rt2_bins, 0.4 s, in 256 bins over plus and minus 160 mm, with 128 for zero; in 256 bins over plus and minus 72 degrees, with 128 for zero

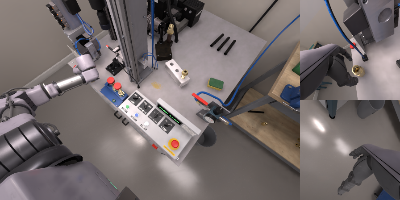R 7 -413 589, -67 -19 -72, 74 -5 -68, 96, tips 15 -12 123, 26 106 124, 5 106 125, -16 106 122, -40 102 103. L 297 656 930, -3 1 -100, 22 -98 -1, 35, tips 15 -12 124, 24 -81 125, 5 -43 74, -11 -40 66, -27 -38 59. Base. Head 40 68. Camera 204 36 1635, 29 24 -93, 64 -77 0

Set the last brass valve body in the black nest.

0 128 128 128 128 128 128 0 128 128 128 128 128 128 128 128 128 128 128 128 128 128 128 127 133 125 127 125 133 161 128 128 128 128 128 128 128 128 128 128 128 128 128 128 128 128 128 128 128 128
